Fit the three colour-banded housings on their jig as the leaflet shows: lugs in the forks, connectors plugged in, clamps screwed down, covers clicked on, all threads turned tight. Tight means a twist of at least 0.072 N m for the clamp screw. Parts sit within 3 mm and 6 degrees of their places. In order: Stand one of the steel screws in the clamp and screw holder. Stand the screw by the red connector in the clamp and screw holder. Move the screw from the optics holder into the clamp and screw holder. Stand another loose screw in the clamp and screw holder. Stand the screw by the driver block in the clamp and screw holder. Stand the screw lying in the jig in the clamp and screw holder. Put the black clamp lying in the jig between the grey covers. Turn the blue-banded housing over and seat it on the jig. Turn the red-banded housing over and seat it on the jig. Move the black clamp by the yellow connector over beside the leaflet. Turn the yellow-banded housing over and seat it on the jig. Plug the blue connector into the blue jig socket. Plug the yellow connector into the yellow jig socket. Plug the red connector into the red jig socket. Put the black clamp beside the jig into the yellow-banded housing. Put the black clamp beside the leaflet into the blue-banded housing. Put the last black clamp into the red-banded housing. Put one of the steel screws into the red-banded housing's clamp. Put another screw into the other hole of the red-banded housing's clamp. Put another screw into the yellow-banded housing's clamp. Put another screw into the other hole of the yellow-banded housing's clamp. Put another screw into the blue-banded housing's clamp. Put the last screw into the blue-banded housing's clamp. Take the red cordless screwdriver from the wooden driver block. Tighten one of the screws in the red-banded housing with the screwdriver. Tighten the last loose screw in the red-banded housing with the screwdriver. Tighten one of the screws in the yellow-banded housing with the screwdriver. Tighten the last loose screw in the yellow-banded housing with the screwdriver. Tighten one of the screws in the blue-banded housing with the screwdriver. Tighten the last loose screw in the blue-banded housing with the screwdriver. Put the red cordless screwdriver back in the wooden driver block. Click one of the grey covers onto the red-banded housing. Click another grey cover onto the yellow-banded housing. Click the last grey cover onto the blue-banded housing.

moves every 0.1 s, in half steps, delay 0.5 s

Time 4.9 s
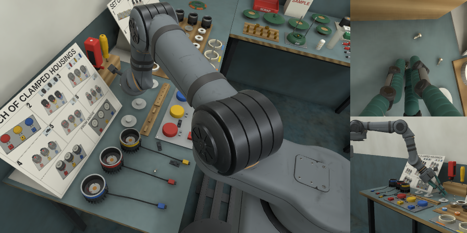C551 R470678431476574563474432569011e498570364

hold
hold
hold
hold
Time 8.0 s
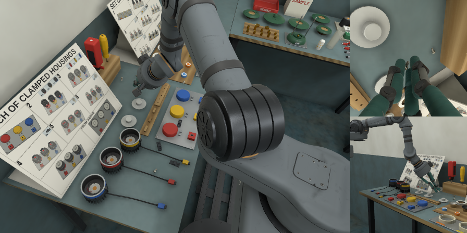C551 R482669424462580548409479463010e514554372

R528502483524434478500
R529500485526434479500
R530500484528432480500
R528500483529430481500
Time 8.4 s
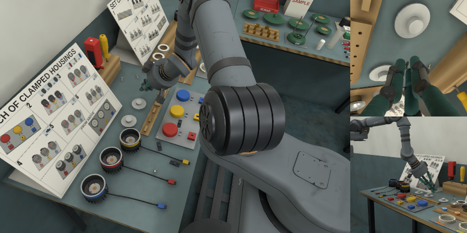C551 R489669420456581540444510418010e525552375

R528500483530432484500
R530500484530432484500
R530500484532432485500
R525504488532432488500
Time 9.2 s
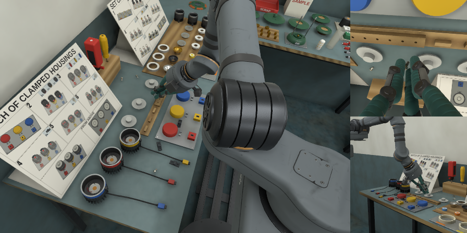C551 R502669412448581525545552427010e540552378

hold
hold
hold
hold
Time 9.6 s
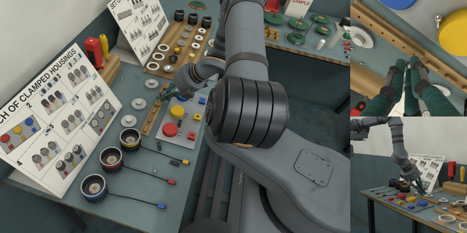C551 R506671410444581519573559464010e545555380

hold
hold
hold
hold
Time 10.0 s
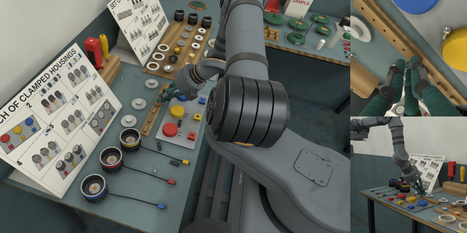C551 R506673410443581517578559478010e545557380

R500504500
R501508498
R501510498
R500508500
R500504500
R500502500
hold
R500502500
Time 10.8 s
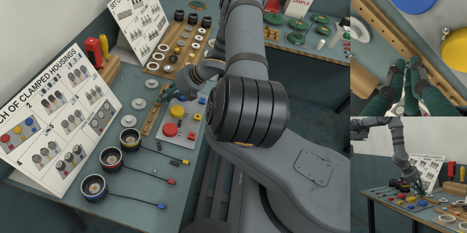C551 R506674410443581516578559478010e545558380

hold
R500502500
R500502500
R500502500
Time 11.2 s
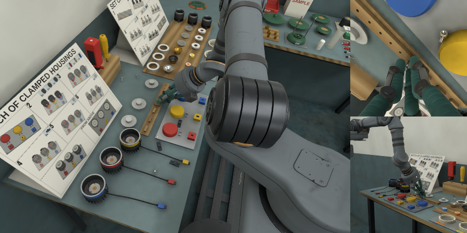C551 R506675410443581516578559478010e545559380

R500502500
R500504500
hold
hold
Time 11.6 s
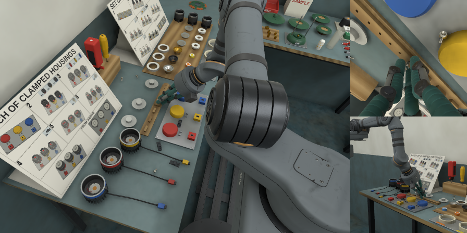C551 R506675410443581517578559478010e545559381

hold
hold
hold
hold
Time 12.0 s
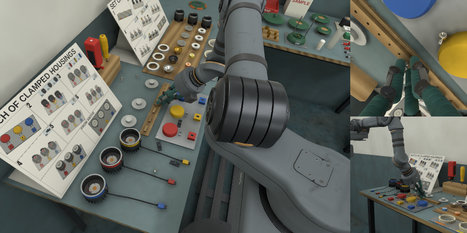C551 R506676410443581516578559477010e545560381

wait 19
R500500500500500500510
R500500500500500500508
hold
hold
R500492500
R500472500
R501458498496510499500
R500460493481536500500
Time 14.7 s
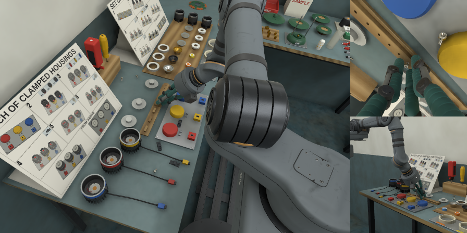C551 R506676410443581517578559478018e545560381

R498470484469558499500
R495486471467568500500
R494498458468572501500
R496502452472572503500
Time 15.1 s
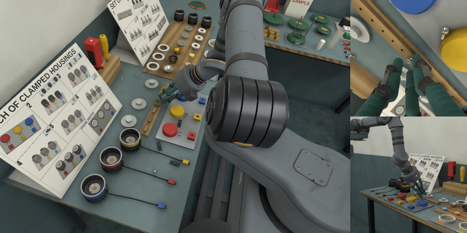C551 R506671410444581517577558474018e545554379

R496500452473572504500
R496500452475572505500
R495502453477572506500
R495502453478574507500e458492451
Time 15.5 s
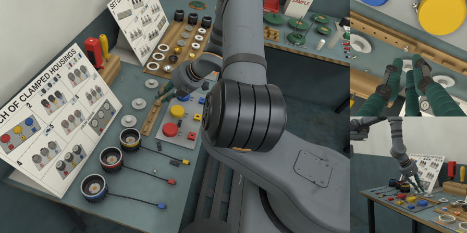C551 R505667404454585523552548429018e538546374

R495500453480574508500e458490448
R496500452483574508500
R496500455485576509500
R496502455488576511500
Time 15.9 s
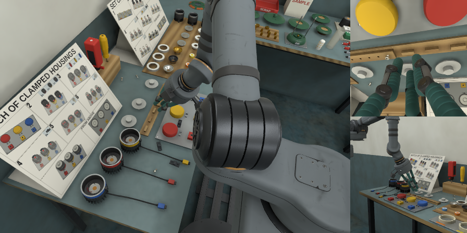C551 R504667393464589530503533406018e530543364

R495502453490576512500
R495500453492576512500
R495500453496576514500
R496500455497576515500
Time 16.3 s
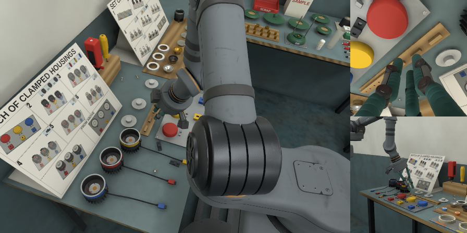C551 R503667384474590534455520413018e524541356

R498500453500576514500
R496500455502576516500
R495500453503574517500
R495500453507574519500
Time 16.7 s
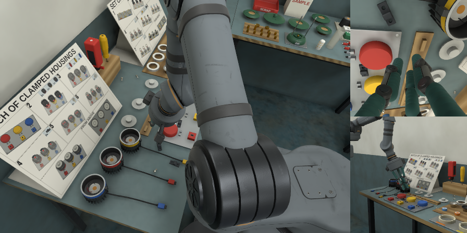C551 R502667373487591540410506458018e511541343

R496500452510574518500
R496500452511574519500
R495498453513574520500
R495498453516574520500
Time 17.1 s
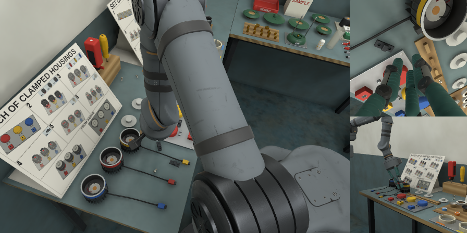C551 R501667363499590544401493513018e501542330

R495500453517572521500
R495500453521572523500
R495500453523570523500
R496500455525570524500
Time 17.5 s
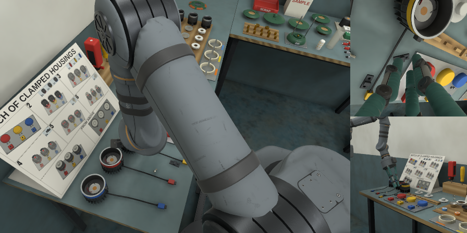C551 R500667352511587548426475562018e492544316

R497504457526568522500
R497510465530568524500
R499518473530564524500
R500526486529558521500
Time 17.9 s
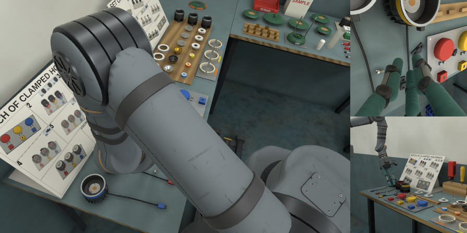C551 R499667342523583551473455585018e485547302

R502526494524546518500
R501516498512524510500
hold
R501500498500500500500
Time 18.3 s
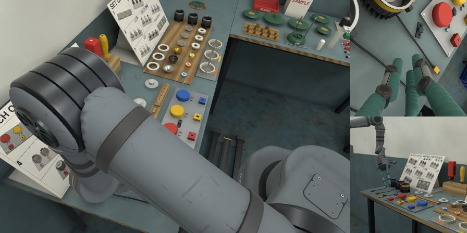C551 R498669334535577553525437574018e479553291

hold
hold
R511508505
R523514508
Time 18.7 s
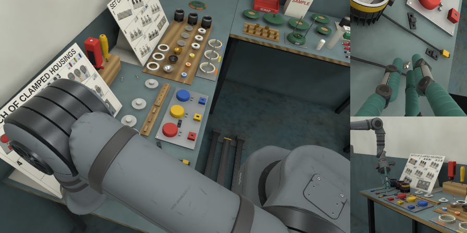C551 R499672333540574554545433559018e476559289

R522518507500502500500
R512518503
R504516501
R500516500
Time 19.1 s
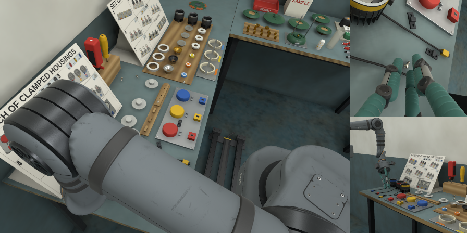C551 R499673334540574554545433559018e477560290

R500512500
R500508500
hold
R500504500499500502489
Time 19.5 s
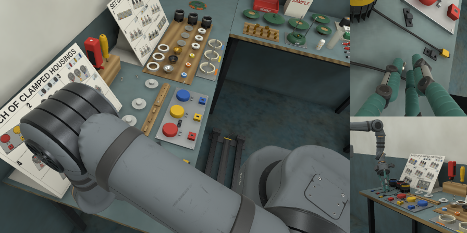C551 R503677335541574553546433558018e478563292

R500506500
hold
R496506502
hold
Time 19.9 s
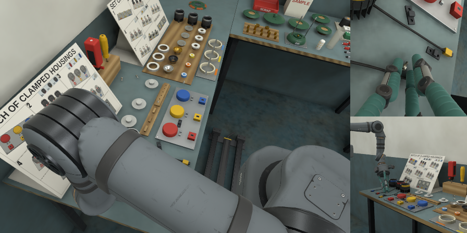C551 R503678335541574553546433558018e477565292

hold
R498504503
R498504503500500500504
hold
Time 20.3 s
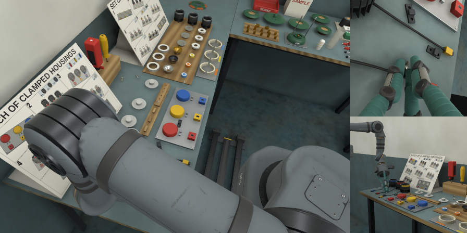C551 R503679334541574553546433559011e478565292

hold
hold
hold
hold
hold
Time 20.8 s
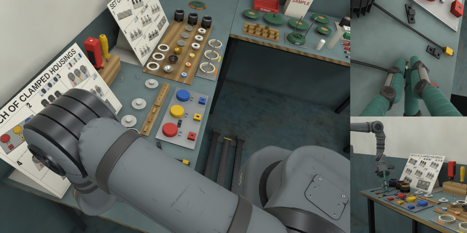C551 R503679334541574553546433558010e477565292

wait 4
R498486503
R498468503501500503500
R499456509498504513500
R500456522498508525500
R502474552495512537500
